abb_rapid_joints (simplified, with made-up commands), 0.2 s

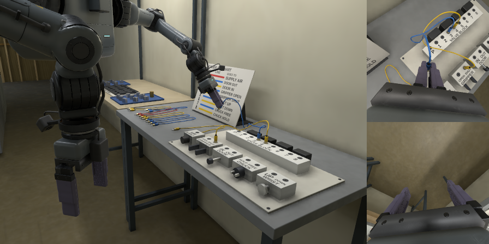R joints -35 97 8 136 -67 -14 136, 261 -383 157, 0 0 -100, 0 100 0, 94. L joints 81 90 -110 123 -31 -25 -80, 434 404 163, 55 -7 -83, -14 -99 -1, 11. Torso joints 574. Base. Camera 549 -805 456, -21 93 -30, 97 23 1
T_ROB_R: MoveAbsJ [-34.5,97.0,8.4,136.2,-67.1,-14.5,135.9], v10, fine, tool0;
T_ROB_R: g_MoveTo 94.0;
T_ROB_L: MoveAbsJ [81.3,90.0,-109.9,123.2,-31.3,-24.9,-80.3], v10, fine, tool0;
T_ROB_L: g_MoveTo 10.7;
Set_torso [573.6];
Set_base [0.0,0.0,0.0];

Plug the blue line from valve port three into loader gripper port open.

T_ROB_L: MoveAbsJ [76.9,90.6,-113.1,125.3,-13.0,-27.6,-89.9], v150, fine, tool0;
T_ROB_L: g_MoveTo 0.0;
Set_base [0.0,0.1,0.0];
